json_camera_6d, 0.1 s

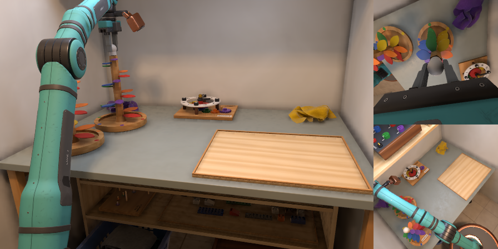R -336 -343 1386, 4 95 32, 36 -31 88, 36. Base. Camera 456, -4 -95 -31
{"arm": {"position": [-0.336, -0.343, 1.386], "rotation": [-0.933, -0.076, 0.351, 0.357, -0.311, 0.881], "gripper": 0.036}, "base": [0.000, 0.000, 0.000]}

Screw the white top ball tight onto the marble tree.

{"arm": {"position": [-0.336, -0.341, 1.387], "rotation": [-0.880, -0.116, 0.460, 0.473, -0.286, 0.833], "gripper": 0.030}, "base": [0.000, 0.000, 0.000]}
